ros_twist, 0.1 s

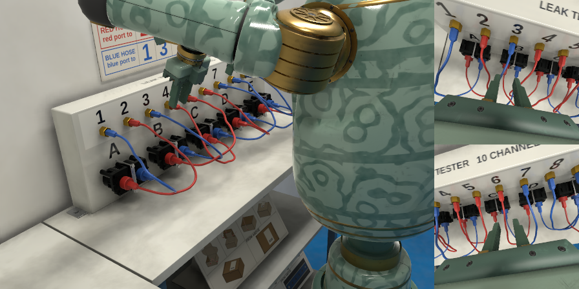R 476 -181 279, 43 1 -90, 0 -100 -1, 27. L 480 56 252, 43 -1 -90, -1 -100 1, 27. Base. Camera -207 780 554, 57 -72 -40, -80 -60 -6

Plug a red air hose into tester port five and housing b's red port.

right_twist: {linear: {x: -0.114, y: -0.144, z: 0.065}, angular: {x: -0.01, y: 0.10, z: 0.00}}
right_gripper: {position: 0.027}
left_twist: {linear: {x: -0.120, y: 0.118, z: 0.120}, angular: {x: -0.01, y: 0.12, z: 0.00}}
left_gripper: {position: 0.027}
cmd_vel: {linear: {x: 0.000, y: 0.000}, angular: {z: 0.00}}
